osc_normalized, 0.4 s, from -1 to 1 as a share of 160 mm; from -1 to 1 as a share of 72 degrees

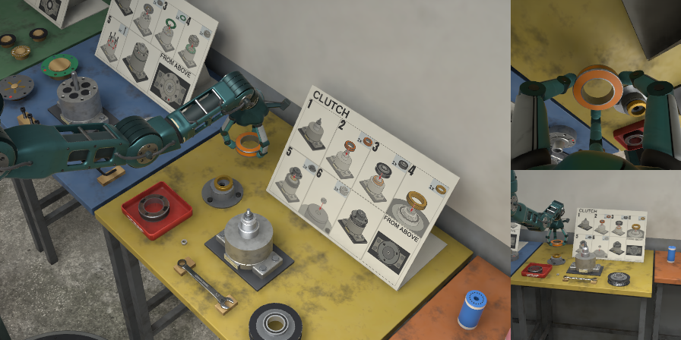R 609 342 894, 0 0 -100, -51 -86 0, 68, tips 0 -41 152, 41 23 152, -34 20 152. Camera 443 -976 2177, 10 69 -72, 99 -14 0

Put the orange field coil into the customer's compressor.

[0.002, 0.000, 0.195, 0.000, 0.000, 0.000, 0.28, 0.000, 0.000, 0.000, 0.000, 0.000, 0.000, 0.000, 0.000, 0.000]
